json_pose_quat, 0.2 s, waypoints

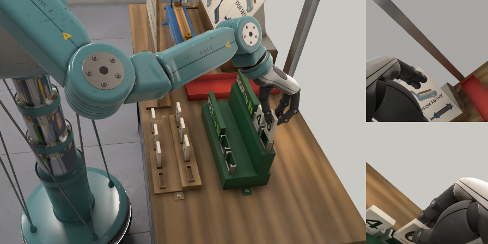R 560 -373 215, 0 -16 -99, 97 -24 3, 3, tips 15 37 125, 22 54 126, 4 56 125. L 462 23 497, 0 0 -100, -100 0 0, 96, tips 15 12 123, 21 -106 124, 4 -106 125. Base. Camera 206 -844 737, 20 67 -71, 97 -24 5
{"right": {"position": [0.560, -0.373, 0.215], "rotation": [0.061, 0.785, 0.615, -0.049], "gripper": 0.003, "thumb": [0.015, 0.037, 0.125], "index": [0.022, 0.054, 0.126], "middle": [0.004, 0.056, 0.125]}, "left": {"position": [0.462, 0.023, 0.497], "rotation": [0.000, 0.708, -0.707, 0.000], "gripper": 0.096, "thumb": [0.015, 0.012, 0.123], "index": [0.021, -0.106, 0.124], "middle": [0.004, -0.106, 0.125]}, "base": [0.000, 0.000, 0.000]}

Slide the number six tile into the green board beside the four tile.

{"right": {"position": [0.560, -0.370, 0.214], "rotation": [0.052, 0.765, 0.641, -0.036], "gripper": 0.000, "thumb": [0.017, 0.055, 0.119], "index": [0.020, 0.041, 0.121], "middle": [0.005, 0.050, 0.123]}, "left": {"position": [0.462, 0.023, 0.496]}}
